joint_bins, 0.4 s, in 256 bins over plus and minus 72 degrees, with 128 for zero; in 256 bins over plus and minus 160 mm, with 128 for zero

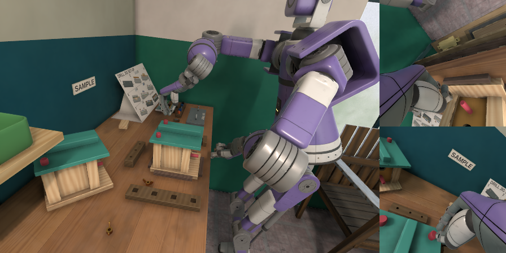R joints 107 11 -103 103 -126 89 -69, 471 45 203, 0 0 -100, 97 -26 0, 0, tips 16 41 123, 21 55 124, 4 56 125, -12 57 122. L joints 62 52 -123 137 -40 -66 -36, 287 84 80, 99 -11 -13, 17 63 76, 0, tips 35 -65 102, 20 -42 64, 5 -40 63, -10 -38 59. Torso joints 505. Base. Camera 325 761 516, 6 -89 -45, -99 -13 11

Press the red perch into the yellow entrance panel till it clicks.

128 128 128 127 128 128 128 11 127 119 132 128 134 131 128 130 130 128 128 128 128 128 128 128 128 128 128 0 128 128 128 128 128 128 128 128 128 128 128 128 128 128 128 128
